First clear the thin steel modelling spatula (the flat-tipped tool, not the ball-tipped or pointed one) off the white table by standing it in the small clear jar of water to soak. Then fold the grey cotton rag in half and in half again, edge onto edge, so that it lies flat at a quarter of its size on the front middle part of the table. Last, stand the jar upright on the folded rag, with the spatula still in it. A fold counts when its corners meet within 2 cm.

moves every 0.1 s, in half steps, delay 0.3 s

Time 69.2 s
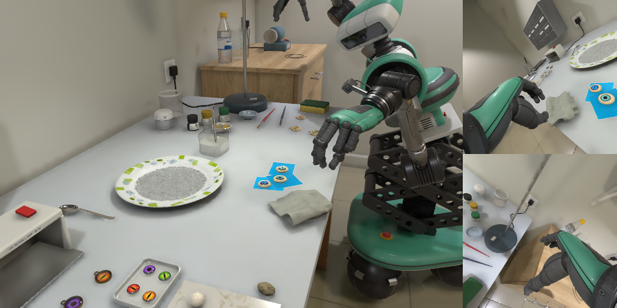C524 R555522603500600500407500538096t515488623i521606624m504606625r487607622l472604602e617522653 L544580410465591477576542550028t515475624i524432626m506432625r490460566l478460559e624611462

L426520480500494500500
L430526481
L439532484500496500500
L449536486500498500500
L460538490
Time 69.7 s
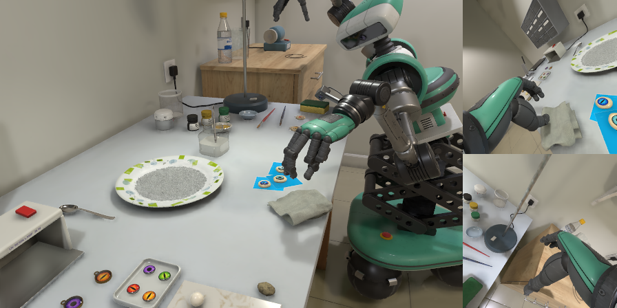C524 R555522603500600500407500538096t515488623i521606624m504606625r487607622l472604602e617522653 L530583407467591476575541552038t515479624i524427626m506427625r490460566l478460559e617606459

L475538494
L487534496
L498526498
L500518500
L500512500
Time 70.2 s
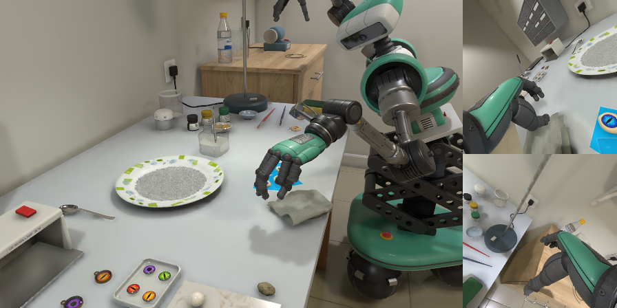C524 R555522603500600500407500538096t515488623i521606624m504606625r487607622l472604602e617522653 L516593403468591476574540554038t515479624i524427626m506427625r490460566l478460559e613604459

hold
hold
L502500500
hold
hold
